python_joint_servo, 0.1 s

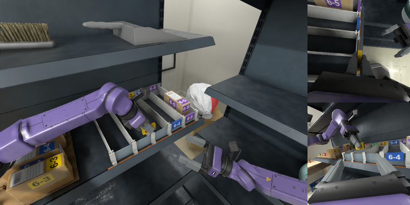R joints 91 76 63 122 56 -40 37, 473 -119 967, 40 90 15, 91 -41 0, 94. L joints 95 38 99 100 73 80 -21, 542 18 1003, 25 -49 -83, -88 -48 1, 15. Torso joints 667. Base. Head 0 34. Camera 139 0 1401, 82 0 -57, 0 -100 0
right.servo_j([1.583, 1.323, 1.098, 2.135, 0.984, -0.706, 0.653])
right.gripper.move(0.094)
left.servo_j([1.656, 0.657, 1.733, 1.747, 1.271, 1.400, -0.360])
left.gripper.move(0.015)
torso.move(0.667)
base.move(0.000, 0.000, 0.000)
head.move(0.001, 0.602)

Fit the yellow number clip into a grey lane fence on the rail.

right.servo_j([1.583, 1.323, 1.097, 2.136, 0.983, -0.706, 0.654])
left.servo_j([1.681, 0.461, 1.676, 1.551, 1.208, 1.408, -0.291])
left.gripper.move(0.010)
